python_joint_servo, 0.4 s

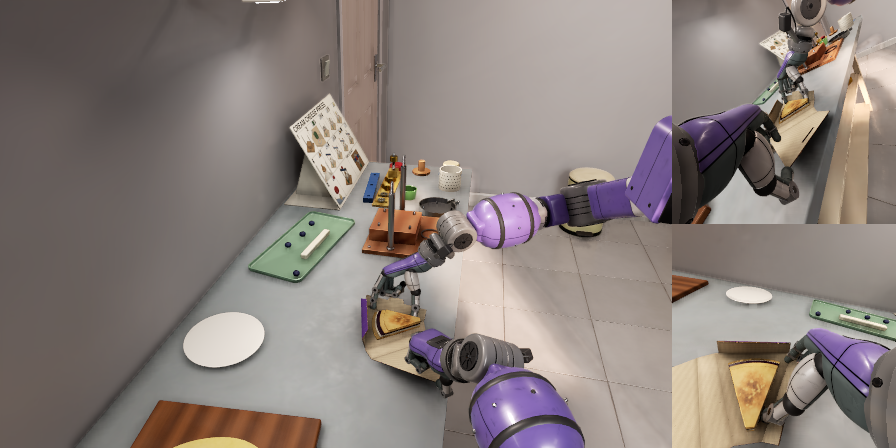R joints 28 60 -20 100 49 -43 50, 506 -337 15, 14 38 -91, 95 -33 1, 54, tips 18 -1 124, 16 93 126, 6 43 73, -10 41 65. L joints 75 22 -83 103 32 -44 32, 443 -125 36, 13 -20 -97, -52 82 -24, 28, tips 16 -17 106, 16 -76 107, 6 -43 74, -10 -40 66. Torso joints 476. Base. Camera 520 534 703, 11 -87 -48, -99 -10 -3
right.servo_j([0.491, 1.046, -0.354, 1.738, 0.859, -0.744, 0.871])
right.gripper.move(0.054)
right.move_thumb(0.018, -0.001, 0.124)
right.move_index(0.016, 0.093, 0.126)
right.move_middle(0.006, 0.043, 0.073)
right.move_ring(-0.010, 0.041, 0.065)
left.servo_j([1.314, 0.391, -1.457, 1.800, 0.567, -0.763, 0.562])
left.gripper.move(0.028)
left.move_thumb(0.016, -0.017, 0.106)
left.move_index(0.016, -0.076, 0.107)
left.move_middle(0.006, -0.043, 0.074)
left.move_ring(-0.010, -0.040, 0.066)
torso.move(0.476)
base.move(0.000, 0.000, 0.000)

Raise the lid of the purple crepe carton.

right.servo_j([0.492, 1.034, -0.363, 1.722, 0.854, -0.740, 0.865])
right.gripper.move(0.055)
right.move_thumb(0.015, -0.001, 0.124)
right.move_index(0.016, 0.095, 0.125)
right.move_middle(0.006, 0.044, 0.072)
left.servo_j([1.374, 0.348, -1.461, 1.770, 0.653, -0.816, 0.539])
left.gripper.move(0.027)
left.move_thumb(0.016, -0.018, 0.106)
